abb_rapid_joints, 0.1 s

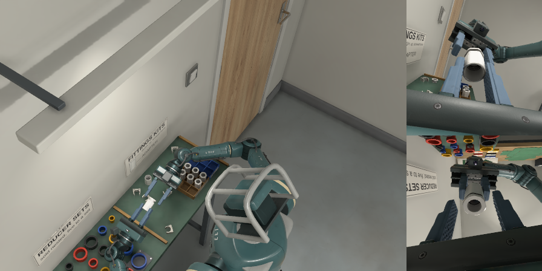R joints 55 45 -60 105 -61 48 -67, 443 -19 215, 0 94 -34, -98 -7 -19, 52. L joints 30 35 -47 89 -20 57 80, 444 31 201, 0 -94 34, -99 4 10, 29. Torso joints 476. Base. Camera -111 683 1764, 29 -55 -78, -83 -55 8
T_ROB_R: MoveAbsJ [54.8,45.1,-59.9,105.2,-60.9,47.7,-67.0], vmax, fine, tool0;
T_ROB_R: g_MoveTo 52.1;
T_ROB_L: MoveAbsJ [30.4,34.7,-47.0,89.4,-20.1,56.6,80.3], vmax, fine, tool0;
T_ROB_L: g_MoveTo 28.9;
Set_torso [475.6];
Set_base [0.0,0.0,0.0];

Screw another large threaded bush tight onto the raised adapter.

T_ROB_R: MoveAbsJ [54.7,44.9,-59.8,104.9,-60.6,48.1,-68.0], vmax, fine, tool0;
T_ROB_L: MoveAbsJ [30.5,34.8,-47.1,89.4,-20.2,56.6,80.7], vmax, fine, tool0;
T_ROB_L: g_MoveTo 24.0;
Set_base [-0.2,-0.1,0.0];
